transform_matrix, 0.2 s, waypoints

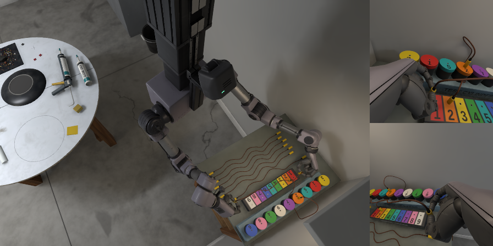R 561 -145 206, 9 71 -70, 96 -25 -12, 0, tips 15 36 109, 22 56 110, 5 45 62, -12 44 55, -28 40 50. L 708 259 90, -1 -74 -67, -99 -8 11, 0, tips 16 -35 109, 22 -56 110, 5 -45 62, -12 -44 55, -28 -41 50. Base. Camera 454 -369 1367, -29 25 -92, 66 75 -1
right matrix: 0.259 0.962 0.090 0.561 0.662 -0.245 0.708 -0.145 0.703 -0.124 -0.700 0.206; gripper: 0.000; thumb: 0.015 0.036 0.109; index: 0.022 0.056 0.110; middle: 0.005 0.045 0.062; ring: -0.012 0.044 0.055; little: -0.028 0.040 0.050
left matrix: 0.138 -0.990 -0.014 0.708 -0.664 -0.082 -0.743 0.259 0.735 0.112 -0.669 0.090; gripper: 0.000; thumb: 0.016 -0.035 0.109; index: 0.022 -0.056 0.110; middle: 0.005 -0.045 0.062; ring: -0.012 -0.044 0.055; little: -0.028 -0.041 0.050
base: 0.000 0.000 0.000

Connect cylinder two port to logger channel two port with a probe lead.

right matrix: 0.259 0.962 0.090 0.561 0.662 -0.245 0.708 -0.146 0.703 -0.124 -0.700 0.206; thumb: 0.018 0.044 0.105; index: 0.021 0.048 0.105; ring: -0.012 0.043 0.055; little: -0.028 0.040 0.051
left matrix: 0.145 -0.989 -0.019 0.708 -0.651 -0.080 -0.755 0.243 0.745 0.122 -0.656 0.082; thumb: 0.018 -0.044 0.105; index: 0.021 -0.048 0.106; ring: -0.012 -0.043 0.055; little: -0.028 -0.041 0.051
